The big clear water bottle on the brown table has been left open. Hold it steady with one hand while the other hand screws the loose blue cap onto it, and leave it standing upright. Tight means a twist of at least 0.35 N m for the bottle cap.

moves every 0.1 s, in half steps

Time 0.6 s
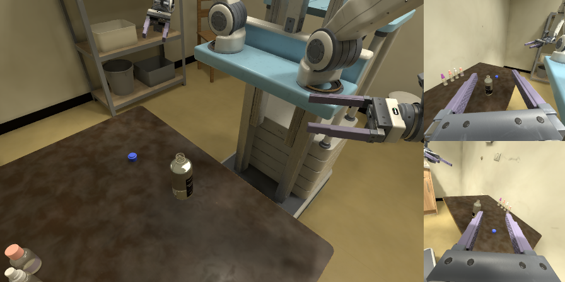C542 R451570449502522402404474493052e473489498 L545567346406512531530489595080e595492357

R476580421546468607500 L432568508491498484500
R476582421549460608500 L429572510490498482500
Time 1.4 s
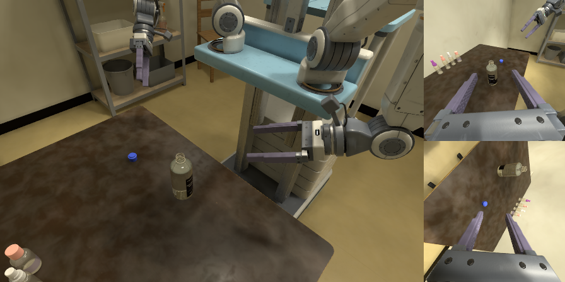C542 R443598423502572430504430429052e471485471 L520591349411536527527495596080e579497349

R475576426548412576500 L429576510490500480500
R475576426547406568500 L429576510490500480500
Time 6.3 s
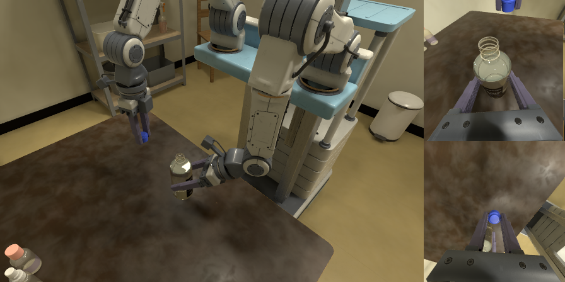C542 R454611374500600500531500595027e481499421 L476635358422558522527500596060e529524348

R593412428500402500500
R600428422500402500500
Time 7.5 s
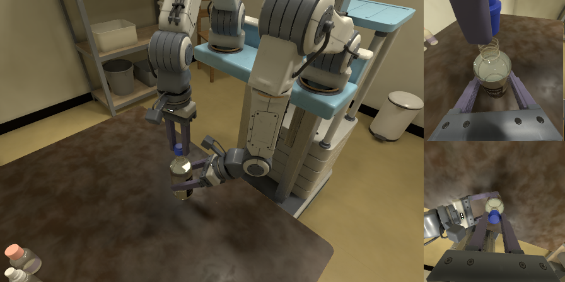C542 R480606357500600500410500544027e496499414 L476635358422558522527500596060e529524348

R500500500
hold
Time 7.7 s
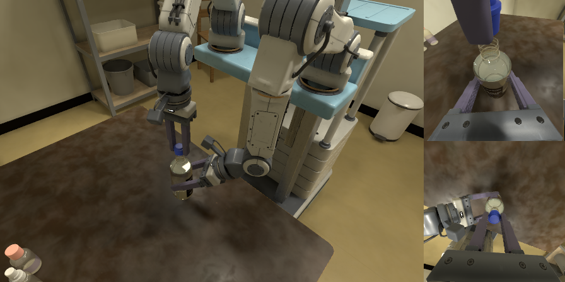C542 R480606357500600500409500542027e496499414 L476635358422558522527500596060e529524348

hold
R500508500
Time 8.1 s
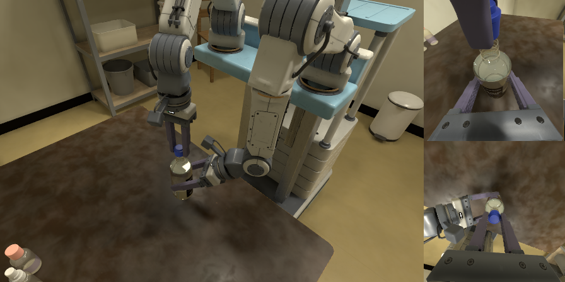C542 R480608357500600500409500542027e496500414 L476635358422558522527500596060e529524348

R500518502
R500514500
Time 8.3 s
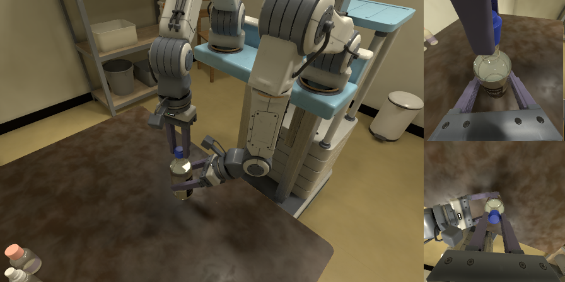C542 R480609357500600500409500542027e496500413 L476635358422558522527500596060e529524348

R500512500
R500508500
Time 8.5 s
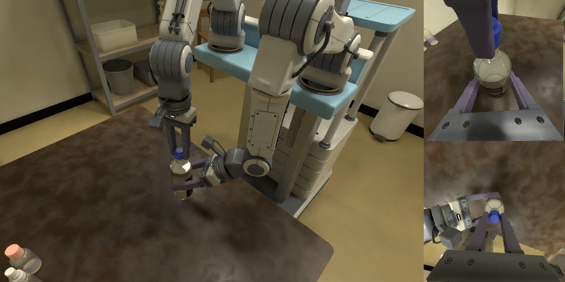C542 R480610357500600500409500542027e495501413 L476635358422558522527500596060e529524348

hold
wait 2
R500508500
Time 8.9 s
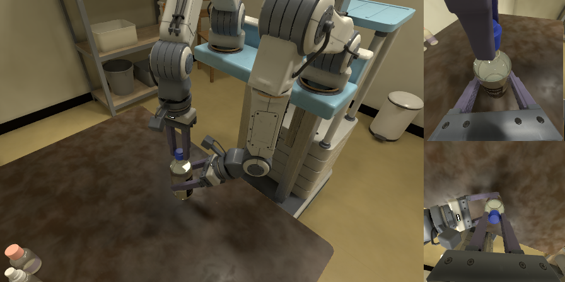C542 R480610357500600500409500542027e495501412 L476635358422558522527500596060e529524348

R500514500500504500500
R500514500500532500500
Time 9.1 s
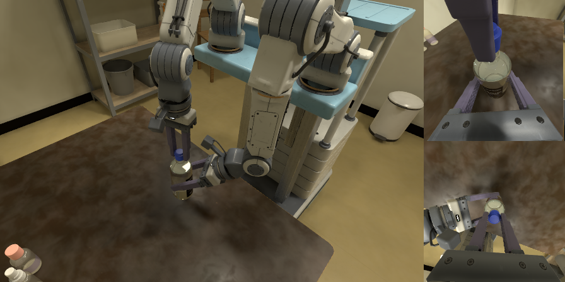C542 R480611357500600500410500543027e495501412 L476635358422558522527500596060e529524348

R500508500500566500500
R500502500500600500500
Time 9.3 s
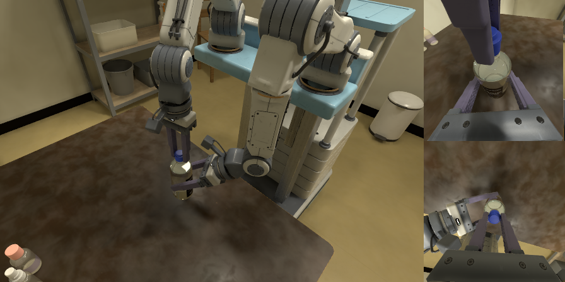C542 R480612357500600500417500555027e495502412 L476635358422558522527500596060e529524348

R500504500500624500500
R500504500500636500500
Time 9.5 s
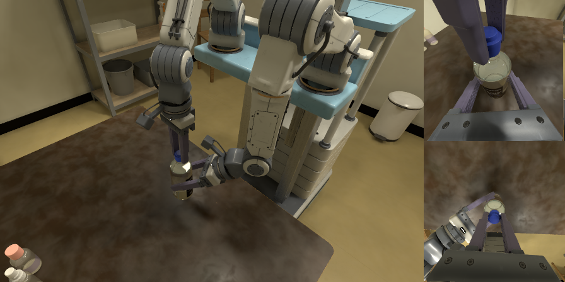C542 R480612357500600500439500580027e495502412 L476635358422558522527500596060e529524348

R500504500500642500500
R500504500500644500500
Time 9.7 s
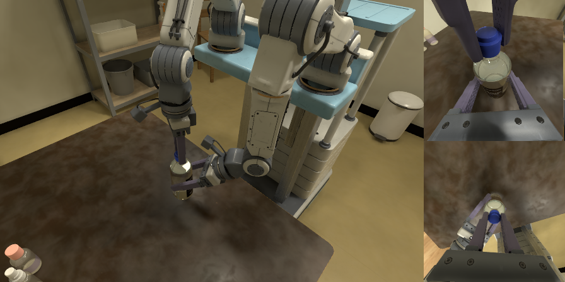C542 R480612357500600500476500597027e495502412 L476635358422558522527500596060e529524348

R498504500500644500500
R498504500500644500500
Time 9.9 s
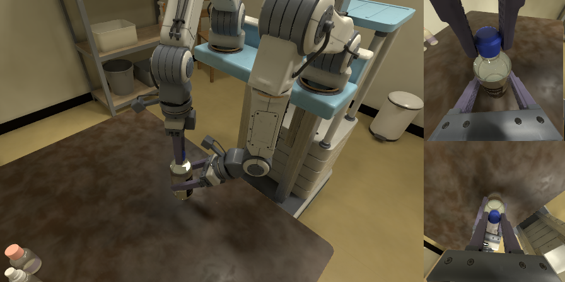C542 R480612357500600500517500599027e495502412 L476635358422558522527500596060e529524348

R498504500500644500500
R498504502502644500500
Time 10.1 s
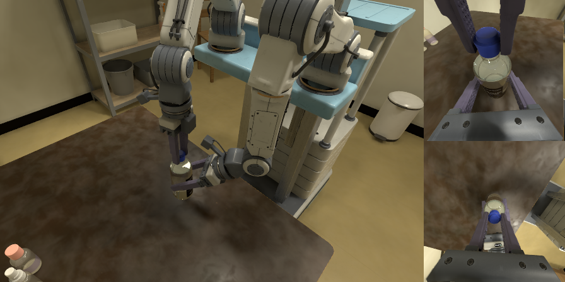C542 R480612357500600500555500584027e495502412 L476635358422559522527500596060e529524348

R498504502502644500500
R500504502500644500500
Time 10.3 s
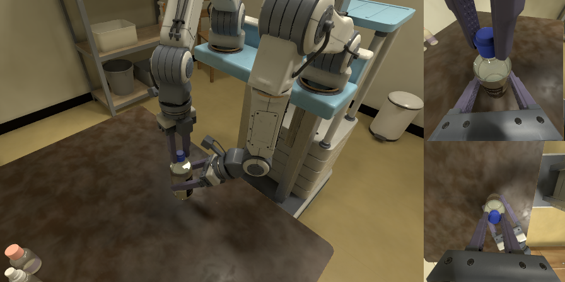C542 R480612357500600500584500554027e495502412 L476635358422559522527500596060e529524348

R500504502500644500500
R500504502500644500500
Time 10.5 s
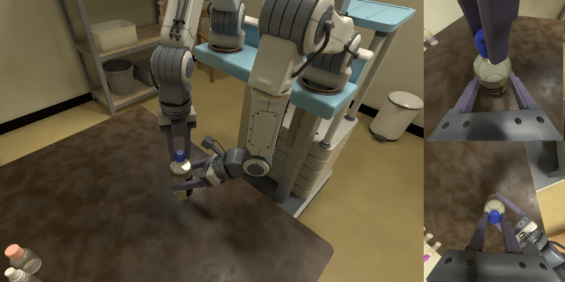C542 R480612357500600499599500516027e495502412 L476635358422558522527500596060e529524348

R500504502502644500500
R500502502502646500500
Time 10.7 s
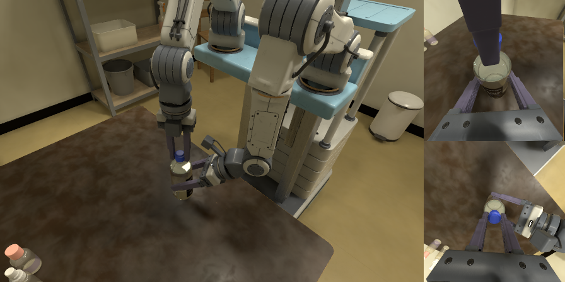C542 R480612357500600500597500475027e495502412 L476635358422558522527500596060e529524348

R501502504500646498500
R501502504500644500500
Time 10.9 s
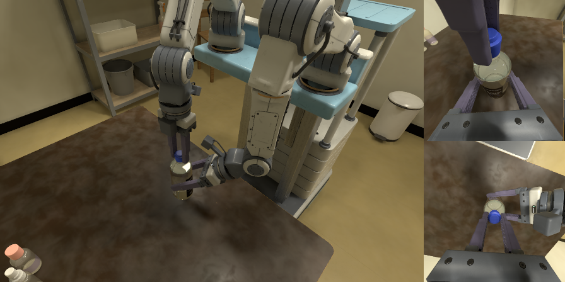C542 R480612357500600500578500437027e495502411 L476635358422558522527500596060e529524348

R501502504500644500500
R500502502500642498500
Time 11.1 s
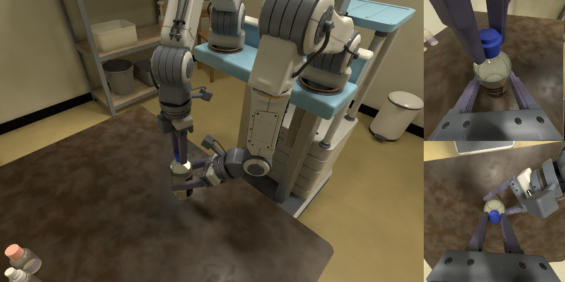C542 R480612357499600500546500411027e495502412 L476635358422558522527500596060e529524348

R502502502500644498500
R502502502500644498500
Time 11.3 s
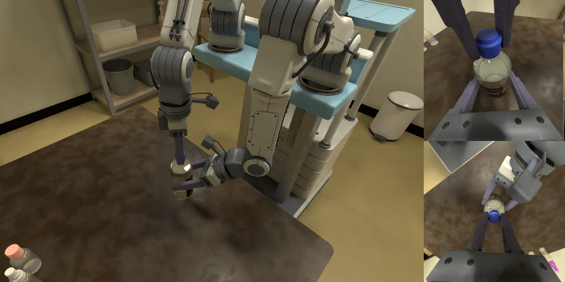C542 R480613357500600500507500400027e495502412 L476635358422558522527500596060e529524348

R502502502500644500500
R502502502500642500500
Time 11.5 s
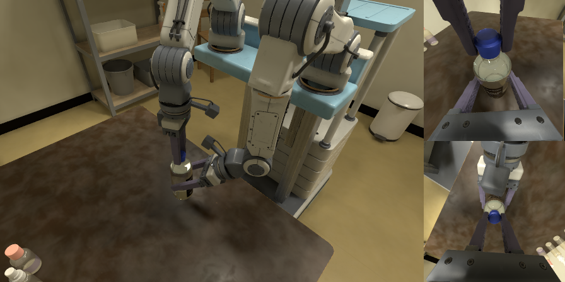C542 R480613357500600500466500406027e495502412 L476635358422558522527500596060e529524348

R502502500500642498500
R502500500500644498500
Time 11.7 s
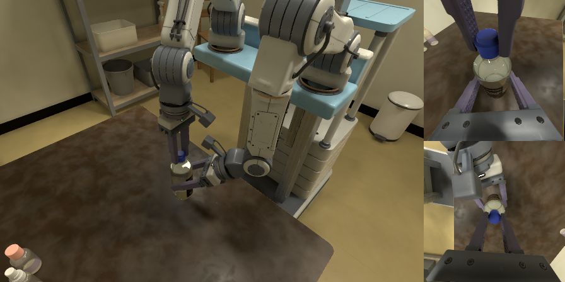C542 R480613357499600500431499427027e495502412 L476635358422558522527500596060e529525348

R502500500500642498500
R502500500500630500500
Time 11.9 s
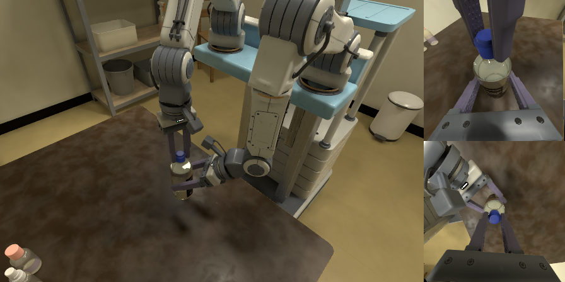C542 R480613357500600500408500462027e495502411 L476635358422558522527500596060e529524348

R502500500500610500513
R500500500500574500500
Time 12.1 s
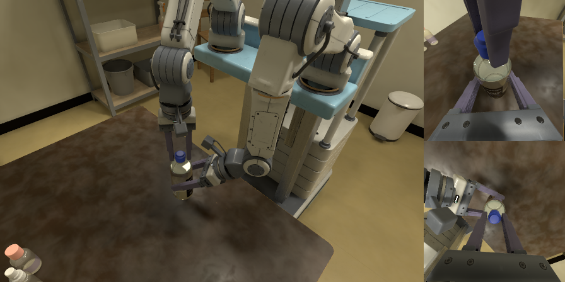C542 R480613357500600500400500495040e495502411 L476635358422558522527500596060e529524348

hold
hold
